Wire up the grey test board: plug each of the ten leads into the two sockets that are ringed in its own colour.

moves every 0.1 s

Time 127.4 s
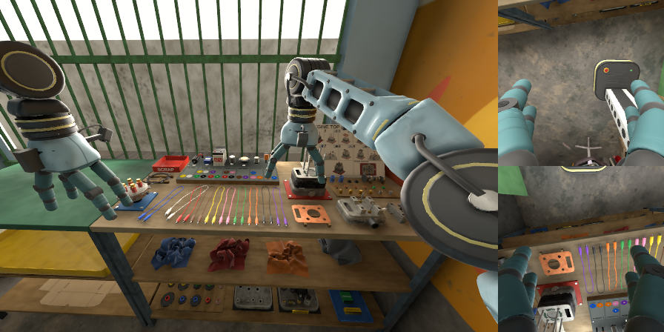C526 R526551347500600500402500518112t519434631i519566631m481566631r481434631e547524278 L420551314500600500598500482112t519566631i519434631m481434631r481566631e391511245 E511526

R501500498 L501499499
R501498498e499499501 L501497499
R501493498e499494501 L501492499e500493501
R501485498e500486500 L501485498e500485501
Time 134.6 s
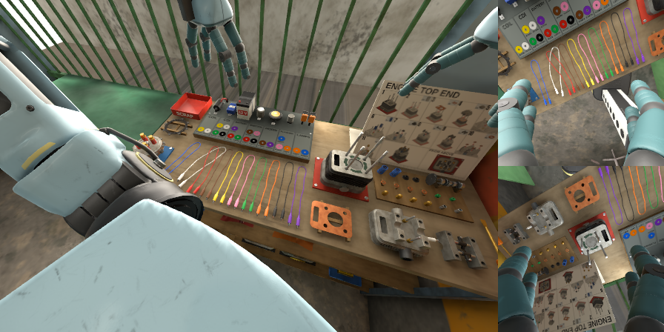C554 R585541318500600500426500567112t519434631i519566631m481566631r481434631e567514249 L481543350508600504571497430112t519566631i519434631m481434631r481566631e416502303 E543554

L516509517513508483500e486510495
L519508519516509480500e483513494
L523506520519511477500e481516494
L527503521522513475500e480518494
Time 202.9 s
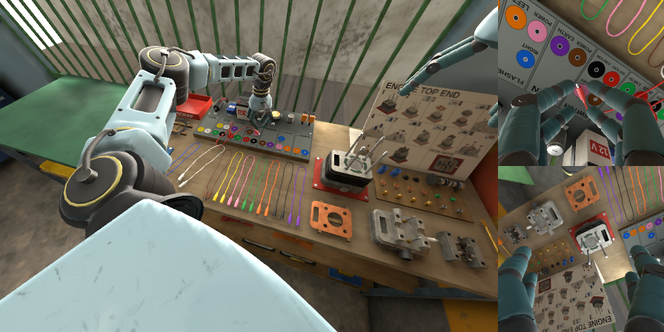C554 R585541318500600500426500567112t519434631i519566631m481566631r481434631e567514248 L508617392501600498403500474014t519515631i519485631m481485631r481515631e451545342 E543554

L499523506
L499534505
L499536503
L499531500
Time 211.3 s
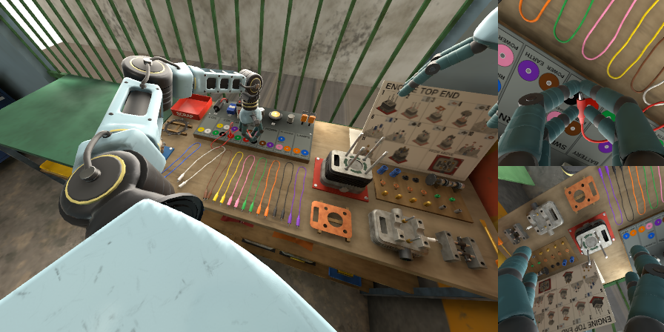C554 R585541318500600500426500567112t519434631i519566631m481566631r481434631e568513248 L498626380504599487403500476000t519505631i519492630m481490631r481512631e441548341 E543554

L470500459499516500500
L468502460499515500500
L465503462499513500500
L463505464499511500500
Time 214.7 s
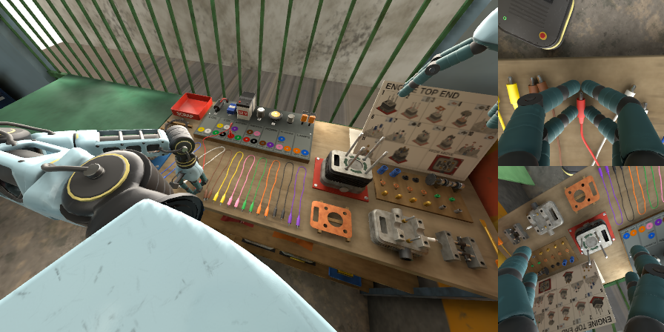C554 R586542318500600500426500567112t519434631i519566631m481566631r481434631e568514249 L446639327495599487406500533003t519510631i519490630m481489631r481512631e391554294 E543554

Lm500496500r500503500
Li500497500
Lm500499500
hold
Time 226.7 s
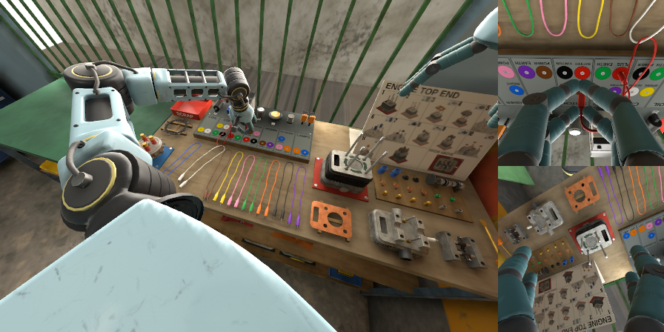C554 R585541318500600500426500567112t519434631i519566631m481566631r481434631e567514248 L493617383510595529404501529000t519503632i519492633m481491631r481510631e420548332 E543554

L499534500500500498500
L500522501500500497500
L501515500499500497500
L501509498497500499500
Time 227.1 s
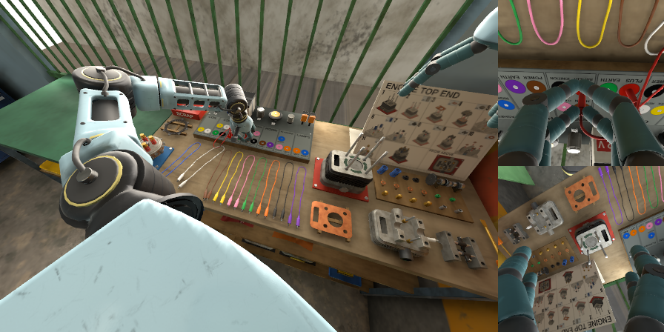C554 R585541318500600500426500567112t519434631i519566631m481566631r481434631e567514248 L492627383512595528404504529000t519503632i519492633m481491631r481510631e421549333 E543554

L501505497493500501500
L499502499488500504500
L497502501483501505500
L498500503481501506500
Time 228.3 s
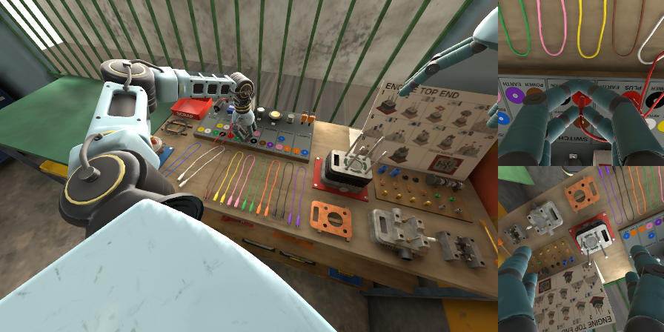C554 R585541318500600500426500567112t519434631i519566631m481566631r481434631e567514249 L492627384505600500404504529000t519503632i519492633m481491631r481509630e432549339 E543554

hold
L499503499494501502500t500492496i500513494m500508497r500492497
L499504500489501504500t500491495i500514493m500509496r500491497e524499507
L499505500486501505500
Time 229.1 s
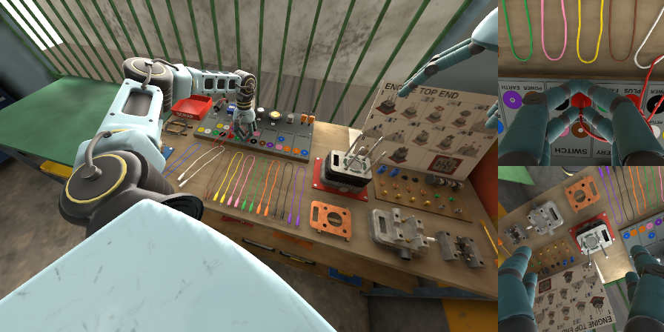C554 R585542318500600500426500567112t519434631i519566631m481566631r481434631e567514249 L492628385500599484404504529000t519503632i519492632m481491630r481509630e441549342 E543554

L499508498
Lt500492496m500508497
hold
hold
L499500498
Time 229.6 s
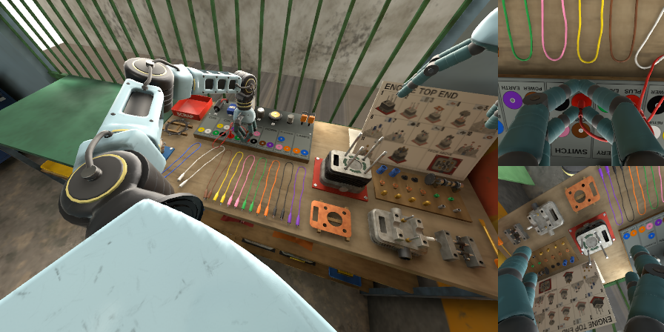C554 R585542318500600500426500567112t519434631i519566631m481566631r481434631e568514249 L492628385500599485404504529000t519503632i519492633m481491630r481509630e442549342 E543554

L500494498
L501493498
Lt500491496i500514494m500510497r500492497
Li500514493m500510496r500491496
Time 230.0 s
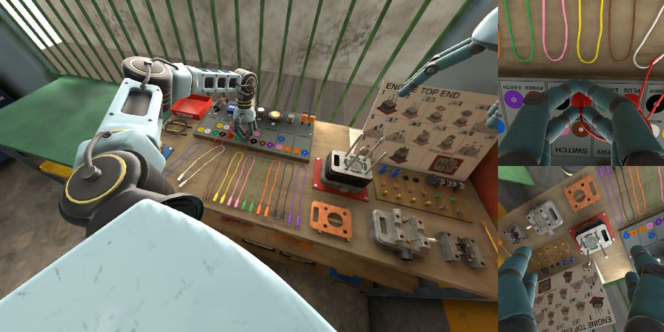C554 R585542318500600500426500567112t519434631i519566631m481566631r481434631e567513248 L492627384499599483404504529000t519503632i519492633m481491631r481510631e441549340 E543554

L500496497
hold
hold
hold
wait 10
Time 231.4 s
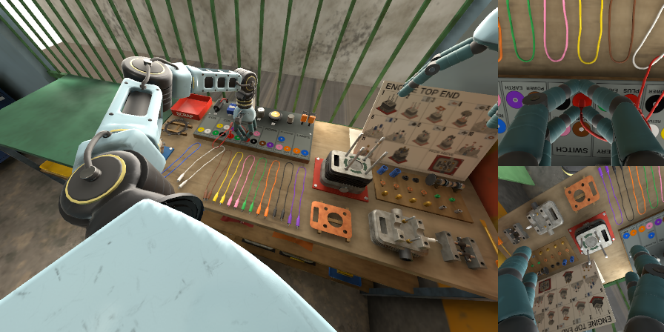C554 R585542318500600500426500567112t519434631i519566631m481566631r481434631e568513248 L492627384499599483404504529000t519503632i519492632m481492631r481509631e441549341 E543554

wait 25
Lt500495496i500510495m500506497r500493497
Lt500503498i500502497m500500499r500499499
Lt500509499i500496498m500496500r500503500
Lt500508500i500495500m500496501r500503501
L500498499m500496501r500503501
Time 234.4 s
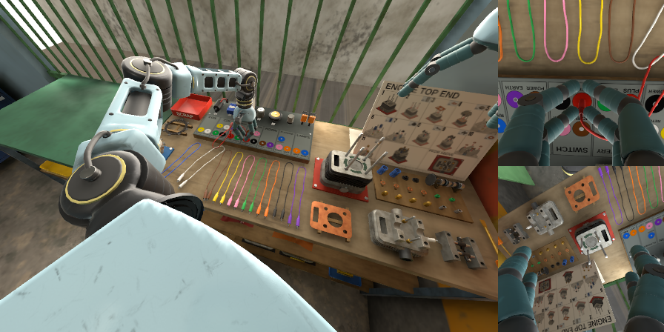C554 R585542318500600500426500567112t519434631i519566631m481566631r481434631e568513248 L492627384499599483404504529005t519511631i519490631m481489631r481511631e441549341 E543554

Li500497500
L500497499m500499500r500501500
L500495498
L500489498
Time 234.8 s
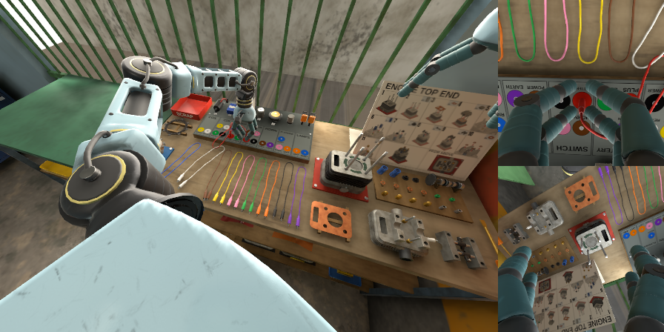C554 R585542318500600500426500567112t519434631i519566631m481566631r481434631e568513248 L492626384499599483404504529009t519513631i519487631m481487631r481513631e441548341 E543554

L500482497
L502471488497501503500
L505463476494501506500
L509467461489501508500
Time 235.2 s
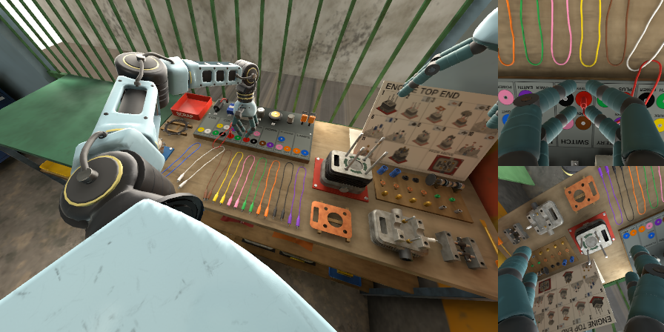C554 R585542318500600500426500567112t519434631i519566631m481566631r481434631e568513248 L493618381497598481404503529009t519513631i519487631m481487631r481513631e440546340 E543554

L512478450485500508500
L513490444482500507500
L513497441481500506500
L513502440480500506500
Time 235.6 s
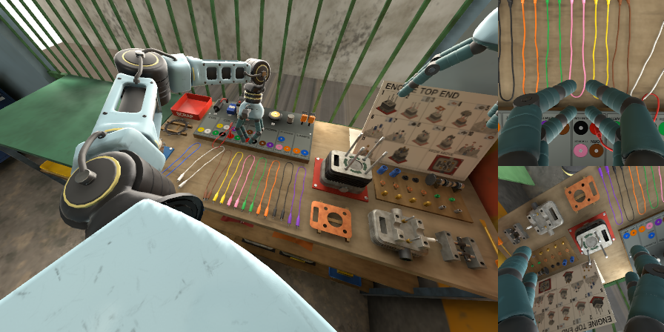C554 R585542318500600500426500567112t519434631i519566631m481566631r481434631e568513248 L497613364489593464404500529010t519513631i519487631m481487631r481513631e441545341 E543554

L513505440480500506500e512504502
L513509440480500506500
L513511440481500506500
L513514440481499506500
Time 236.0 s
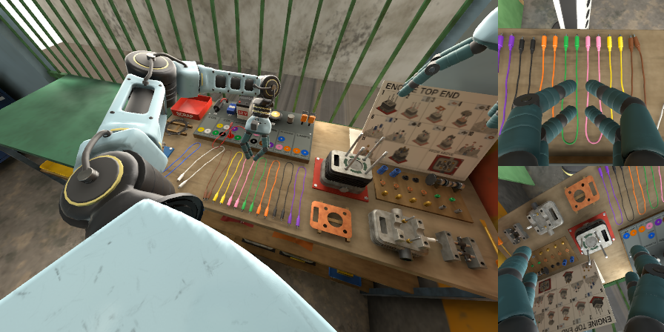C554 R585542318500600500426500567112t519434631i519566631m481566631r481434631e567513248 L501614346483583447404500530010t519513631i519487631m481487631r481513631e445547342 E543554

L513515441481499506500
L513517442480499505500
L513518442481500505500
L511517448483500504500
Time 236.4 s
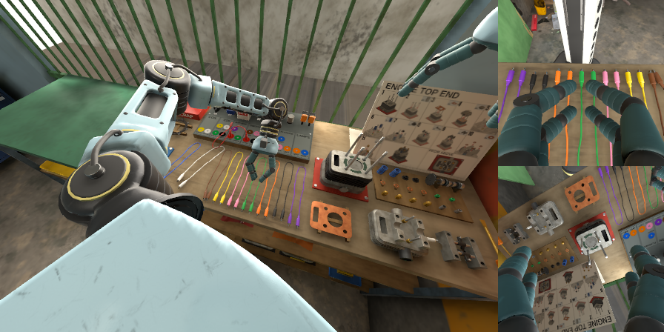C554 R585542318500600500426500567112t519434631i519566631m481566631r481434631e567513248 L505620325478567429404500529010t519513631i519487631m481487631r481513631e451552342 E543554

L509514456486500504500
L506509471491499503500
L502505484
L500502494498499500500
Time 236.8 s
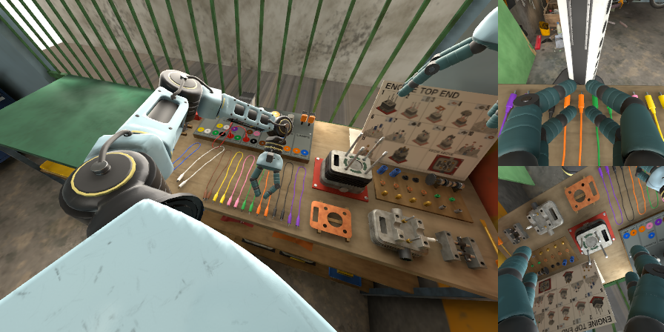C554 R585542318500600500426500567112t519434631i519566631m481566631r481434631e567513248 L508623314476557421404500529010t519513631i519487631m481487631r481513631e455556342 E543554

hold
hold
L501499499
L501506499497500501500
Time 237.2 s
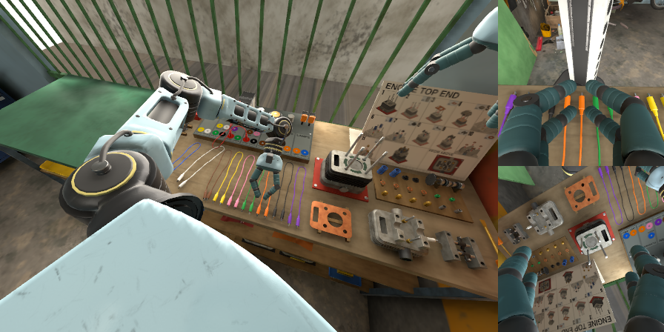C554 R585542318500600500426500567112t519434631i519566631m481566631r481434631e567513248 L508624313476556420404500529010t519513631i519487631m481487631r481513631e455557342 E543554

L500520499490501503500
L499530499483501505500
L499531499479500507500
L500524499480500506500
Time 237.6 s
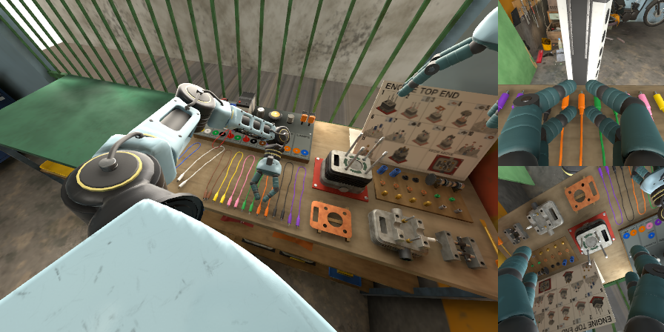C554 R585542318500600500426500567112t519434631i519566631m481566631r481434631e567513248 L508631313473541413404500529010t519513631i519487631m481487631r481513631e462565341 E543554

L500516497484500505500
L499510495490500503500
L498506494
L498504493
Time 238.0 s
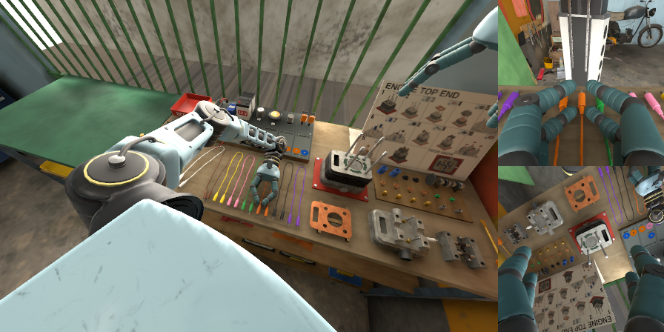C554 R585542318500600500426500567112t519434631i519566631m481566631r481434631e567513248 L507636312472526408404500529010t519513631i519487631m481487631r481513631e469573337 E543554

L498503493
L498503494
hold
hold
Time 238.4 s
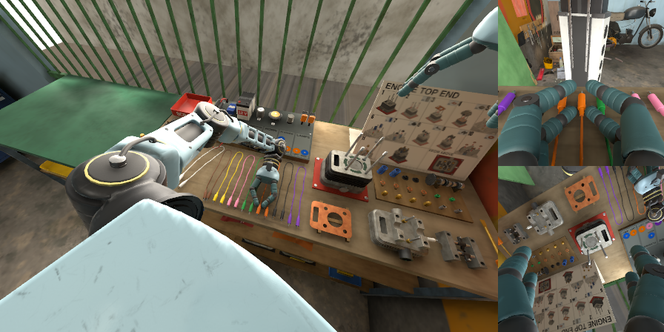C554 R585542318500600500426500567112t519434631i519566631m481566631r481434631e567513248 L507637311472526408404500529010t519513631i519487631m481487631r481513631e468574337 E543554

hold
Lt500495500i500504500m500505500r500495500
hold
Lt500495500i500504500m500505500r500495500
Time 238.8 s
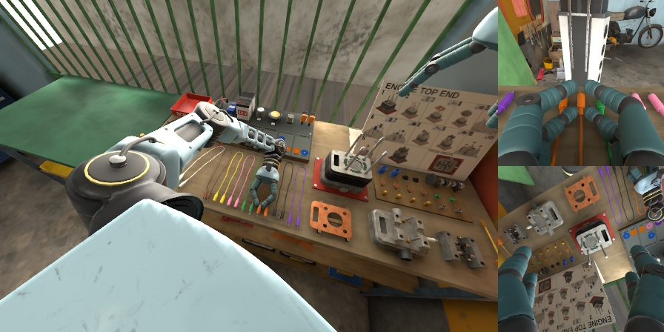C554 R585542318500600500426500567112t519434631i519566631m481566631r481434631e567513248 L507637311472526408404500529005t519510631i519489631m481489631r481511631e468574337 E543554

Lt500495500i500504500m500501500r500499500
L500500498t500495500i500504501
L500501498t500494499i500504500
L500502498t500494499i500506499
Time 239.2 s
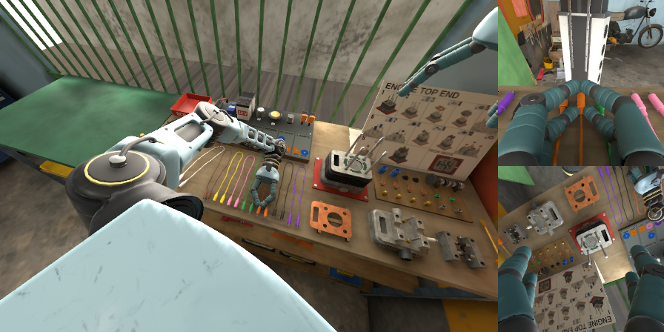C554 R585542318500600500426500567112t519434631i519566631m481566631r481434631e567513248 L507637311472526408404500529000t519505632i519492632m481490632r481510632e468574337 E543554

Lt500495499i500507499
Li500508499
Lt500497498i500505498m500502499r500497499
Lt500493497i500510495m500508497r500492497
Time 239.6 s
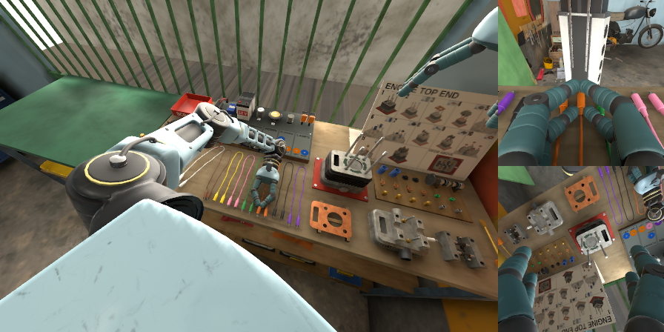C554 R585542318500600500426500567112t519434631i519566631m481566631r481434631e567514248 L507637311472526408404500529000t519504633i519492633m481490631r481510632e469574337 E543554

Lt500489495i500514493m500512495r500487495
Lt500488494i500517491m500515493r500485493
Lr500485493
Lm500513494
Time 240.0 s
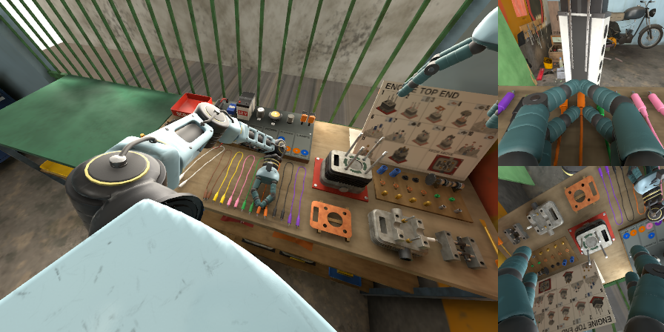C554 R585542318500600500426500567112t519434631i519566631m481566631r481434631e567514248 L507637311472526408404500529000t519503632i519493632m481492631r481509631e469574337 E543554

Lm500513494
L500499499t500490495i500515493m500512495r500487494
L500491498t500491496i500514494m500510496r500488495
L502480502503500499500i500513494r500489496
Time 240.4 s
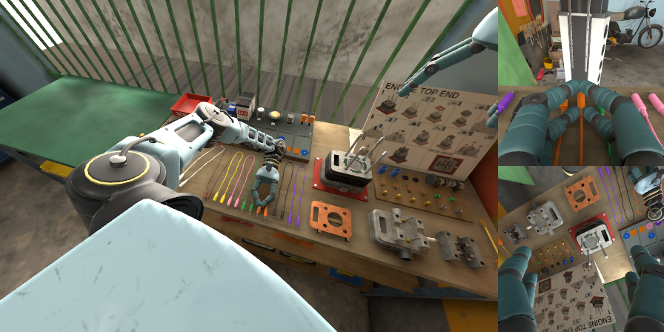C554 R585542318500600500426500567112t519434631i519566631m481566631r481434631e567514248 L507637311472526408404500529000t519503632i519492632m481492631r481509631e468573337 E543554

L507464511510500497500t500492496m500509496r500490496
L513456523519500494500i500512494
L518456533528500491500r500491496e485450512
L522461538533500490500m500508496
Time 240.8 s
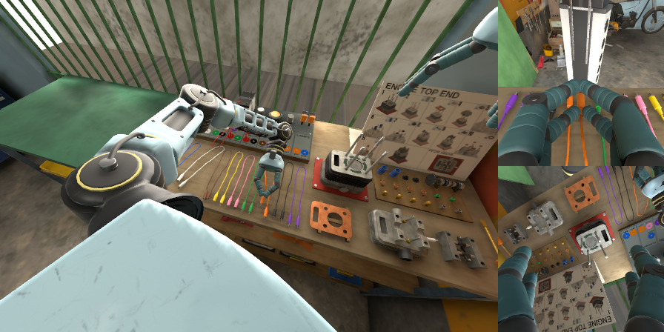C554 R585541318500600500426500567112t519434631i519566631m481566631r481434631e567513248 L509626316473539412404500529000t519503632i519492632m481492631r481509631e463562341 E543554

L523466541535500489500t500492497i500512495m500508497
L524470542536500489500
L524474543536500489500
L524479543536500489500i500512495
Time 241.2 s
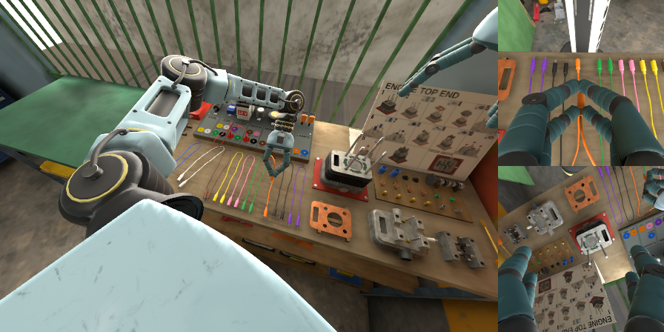C554 R585542318500600500426500567112t519434631i519566631m481566631r481434631e567513248 L517616330480574436404500529000t519503632i519492632m481491631r481509631e459548343 E543554

L524483543536500489500
L524488543537500489500i500512495
L524492544537500488500
L524495544537500488500
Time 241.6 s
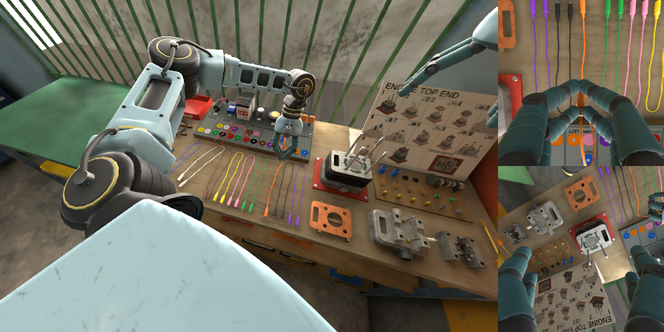C554 R585542318500600500426500567112t519434631i519566631m481566631r481434631e567513248 L527611348493597477404500529000t519503632i519492633m481491631r481509631e458540342 E543554

L524498545537500488500
L524500543535500489500
L521503538531500491500e508493498
L516503529524500493500
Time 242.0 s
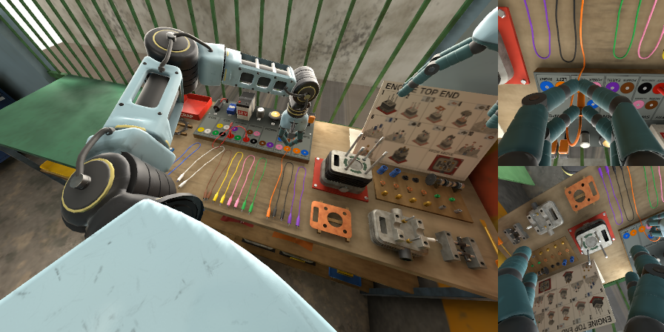C554 R585541318500600500426500567112t519434631i519566631m481566631r481434631e567513248 L535611365505598517404500529000t519503632i519492633m481491631r481509631e459537342 E543554

L509502516515500495500
Lr500492497
hold
hold
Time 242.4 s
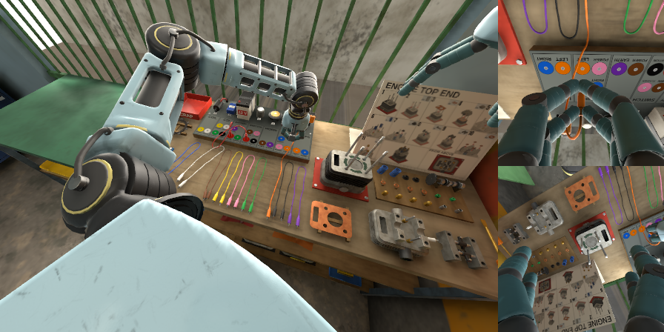C554 R585541318500600500426500567112t519434631i519566631m481566631r481434631e567514248 L537611369509595529404501529000t519503632i519492633m481491631r481509631e460536341 E543554

hold
hold
hold
hold
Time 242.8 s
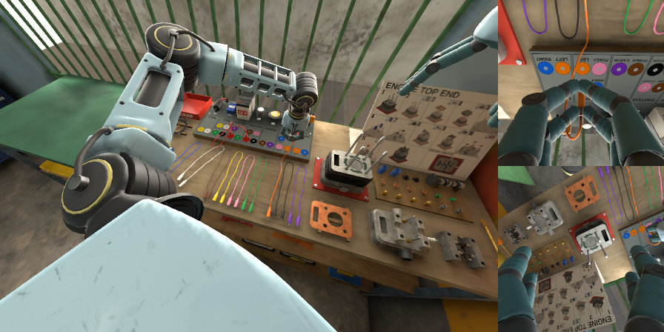C554 R585541318500600500426500567112t519434631i519566631m481566631r481434631e567514249 L537611369509595529404500529000t519503632i519492633m481491631r481509631e460536341 E543554

L499520497
L497539496
L498545497
L499536499e506521502
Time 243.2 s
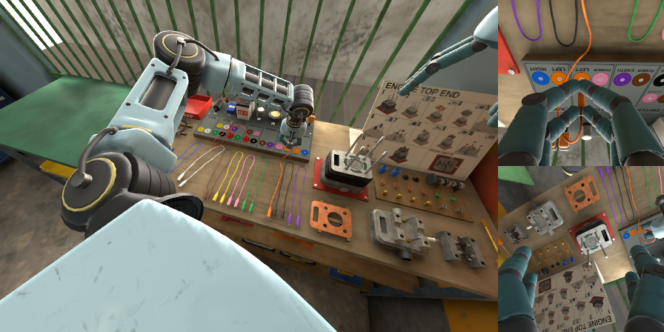C554 R585541318500600500426500567112t519434631i519566631m481566631r481434631e567514249 L537621369509595529404500529000t519503632i519492633m481491631r481509631e461540342 E543554

Re501501501 L500523500e506518501
L500515500500500501500
L501509499498500502500
L501506498494500503500
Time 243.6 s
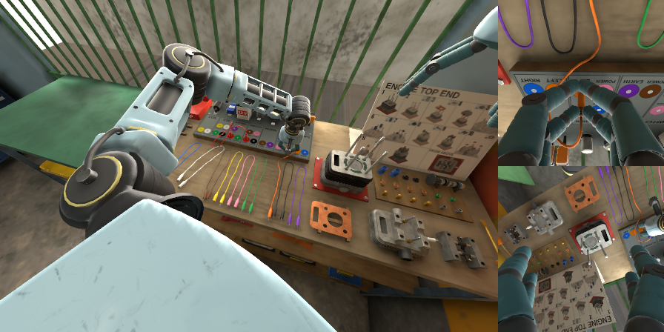C554 R585541318500600500426500567112t519434631i519566631m481566631r481434631e567514248 L537628369508595529404500529000t519503632i519492633m481491631r481509631e463544342 E543554

L499504499488500504500
L497503501483500505500
L498502503480500506500
L500501503480500506500t500494497i500509496m500506498r500494498
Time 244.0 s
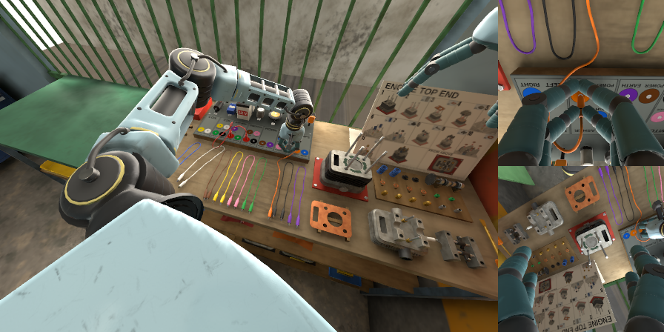C554 R585541318500600500426500567112t519434631i519566631m481566631r481434631e567514249 L537628370503599514404499529000t519503632i519492633m481492631r481509631e466546343 E543554

L501501502485500504500t500495497
Li500508496m500505498
Lt500496497
hold
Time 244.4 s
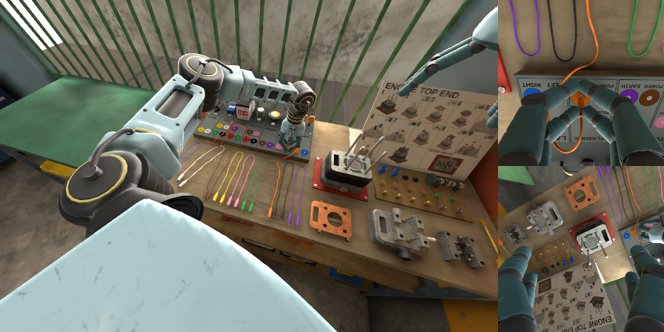C554 R585541318500600500426500567112t519434631i519566631m481566631r481434631e567514249 L537627370500600502404500529000t519503632i519492632m481491631r481509631e469548342 E543554

Lt500496498i500507497
hold
L499504498497500502500t500496498
L499505499492500503500
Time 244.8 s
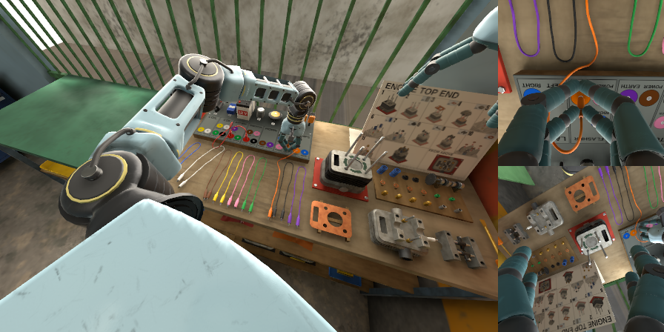C554 R585541318500600500426500567112t519434631i519566631m481566631r481434631e567514249 L537627370500600501404500529000t519504631i519492632m481491631r481509631e469548342 E543554

L499506499488500504500i500506497
L499508500487500504500t500496498
L500510499489500503500t500497498
L499512499i500506497
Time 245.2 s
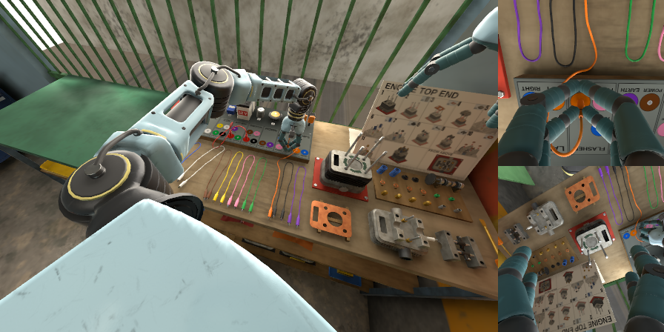C554 R585541318500600500426500567112t519434631i519566631m481566631r481434631e567514249 L537628371496599488404500529000t519504631i519492631m481491630r481509631e475551341 E543554

L499510499
hold
Li500505498r500494498
L499509499
Lt500497499
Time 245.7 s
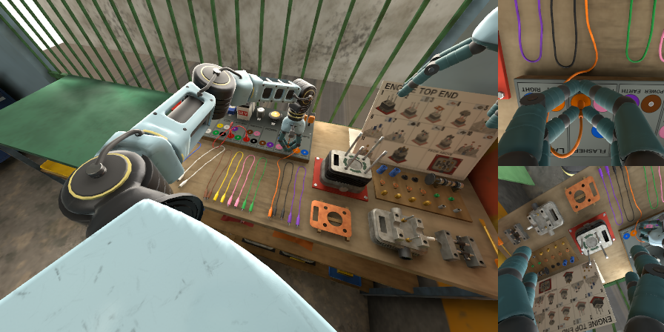C554 R585541318500600500426500567112t519434631i519566631m481566631r481434631e567514250 L537628371496599488404500529000t519504631i519492631m481491630r481510631e476552341 E543554

hold
L499507499t500498499i500504498
L499500499
L500494499
L500493499
L500494498i500504498
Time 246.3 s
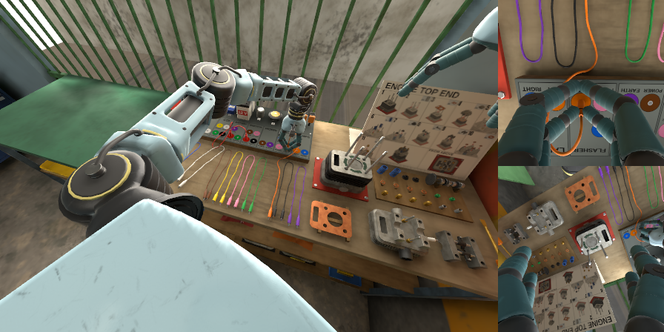C554 R585542318500600500426500567112t519434631i519566631m481566631r481434631e567514249 L537627370496599487404500529000t519505631i519492631m481491631r481510631e475551340 E543554

hold
L500496497
Lt500497499i500505498
Lt500493497i500510496m500510496r500490496
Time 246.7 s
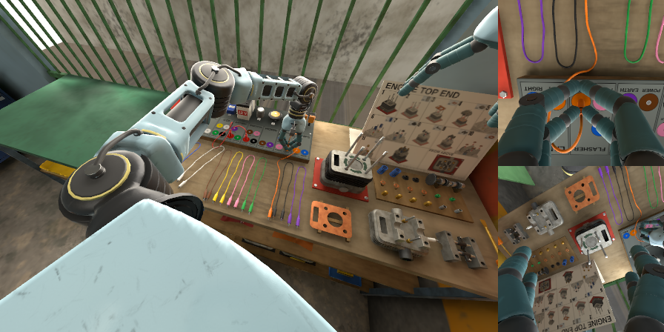C554 R585541318500600500426500567112t519434631i519566631m481566631r481434631e567514248 L537626370496599486404500529000t519504631i519492631m481492631r481509631e475551340 E543554

Lt500492497i500511496m500510496r500489496
Li500512496
Lt500497498i500508497m500506497r500493497
Lt500505500i500500499m500500499r500499499
Lt500510500i500494499m500495500r500504499
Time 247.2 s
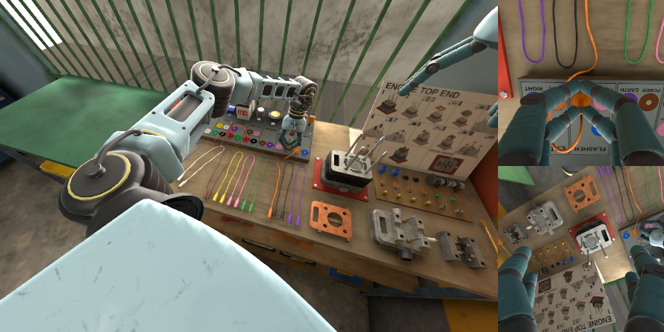C554 R585541318500600500426500567112t519434631i519566631m481566631r481434631e567514248 L537626370496599486404500529000t519506631i519492631m481492631r481509631e475551340 E543554

Li500494500m500495500r500504500
Lr500504499
Lr500502500
L499497499t500499500
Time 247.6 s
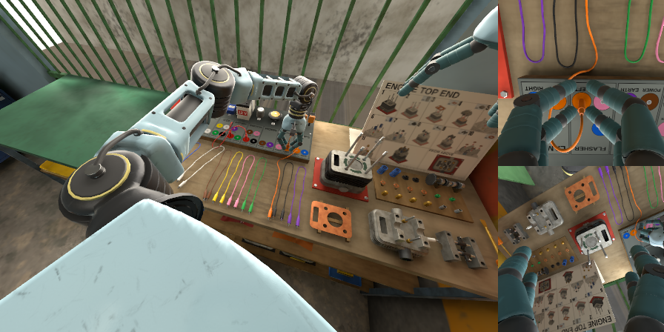C554 R585541318500600500426500567112t519434631i519566631m481566631r481434631e567514248 L537626370496599486404500529011t519514631i519487631m481487631r481513631e475551340 E543554

L499494499t500499500
L500488498
L499481496499500501500
L496470487496500501500
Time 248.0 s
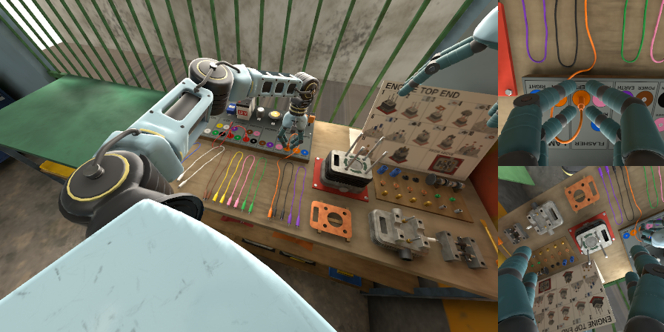C554 R585541318500600500426500567112t519434631i519566631m481566631r481434631e567514248 L537622369495599486404500529010t519513631i519487631m481487631r481514631e474549340 E543554

L492463476491499502500
L487469462485497504500
L484480451481496505500
L482492445478496506500
